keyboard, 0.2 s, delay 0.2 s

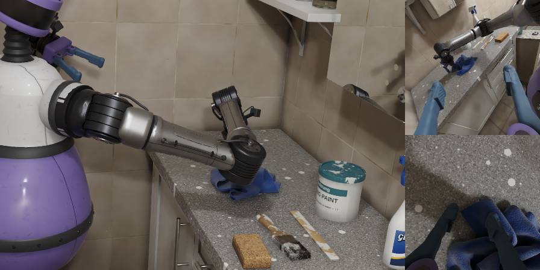R 187 722 1854, 39 90 20, 45 0 -89, 50. L -276 462 1778, 87 37 -32, -39 15 -91, 100. Camera 1674, 2 33 94, 100 -7 0

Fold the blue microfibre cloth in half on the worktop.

R> f8 x8
